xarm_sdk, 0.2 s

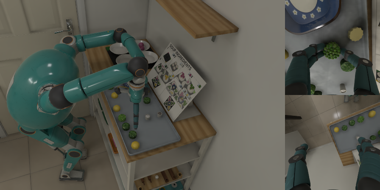R 469 -407 312, 0 0 -100, 0 100 0, 126, tips 0 -75 146, 12 74 147, -12 74 147. L 530 8 24, 1 0 -100, 100 -10 1, 39, tips 0 28 145, 12 -27 146, -12 -28 146. Base. Camera 406 -1057 1039, 10 71 -69, 100 -7 7
right.set_servo_cartesian([469.4, -406.6, 312.1, 179.8, 0.2, 180.0])
right.set_gripper_position(850)
right.move_thumb(0.0, -74.9, 145.6)
right.move_index(11.5, 73.6, 146.7)
right.move_middle(-11.5, 73.6, 146.7)
left.set_servo_cartesian([529.6, 7.9, 24.5, 179.6, 0.2, 84.3])
left.set_gripper_position(261)
left.move_thumb(0.0, 28.2, 145.0)
left.move_index(11.5, -27.4, 146.1)
left.move_middle(-11.5, -27.9, 146.4)
base.move(0.0, 0.0, 0.0)

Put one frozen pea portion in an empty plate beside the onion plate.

right.set_servo_cartesian([469.3, -406.6, 312.2, 179.8, 0.2, 180.0])
left.set_servo_cartesian([530.2, 10.0, 51.2, 179.6, 0.2, 84.8])
left.set_gripper_position(160)
left.move_thumb(0.0, 22.9, 143.5)
left.move_index(11.5, -23.5, 145.5)
left.move_middle(-11.5, -22.7, 145.3)
